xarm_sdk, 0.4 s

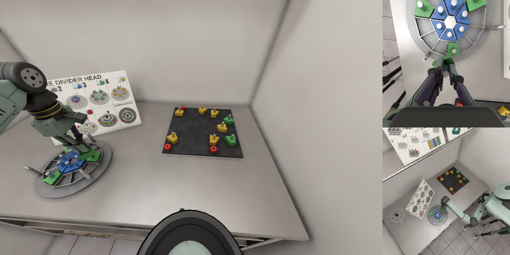R 539 387 145, 1 0 -100, 100 3 1, 11. Base. Camera 239 -2 507, 73 -2 -68, -2 -100 0
arm.set_servo_cartesian([538.7, 386.7, 145.1, 179.5, 0.3, 91.6])
arm.set_gripper_position(78)
base.move(0.0, 0.0, 0.0)

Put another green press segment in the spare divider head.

arm.set_servo_cartesian([492.2, 435.0, 103.9, 180.2, 0.1, 92.9])
arm.set_gripper_position(48)
base.move(0.0, 0.1, 0.0)
